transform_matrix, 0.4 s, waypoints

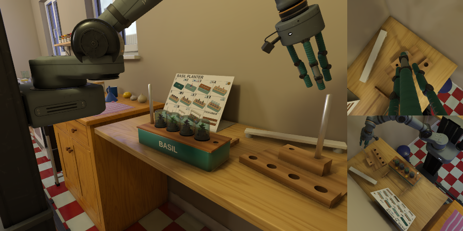R 587 -512 293, 39 -31 -87, -21 -95 24, 38. Base. Camera -111 -639 370, 66 69 -28, 72 -70 -2
matrix: 0.898 -0.211 0.385 0.587 -0.090 -0.947 -0.310 -0.512 0.430 0.244 -0.869 0.293; gripper: 0.038
base: 0.000 0.000 0.000

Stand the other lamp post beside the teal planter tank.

matrix: 0.895 -0.214 0.392 0.593 -0.087 -0.944 -0.317 -0.523 0.438 0.250 -0.864 0.294
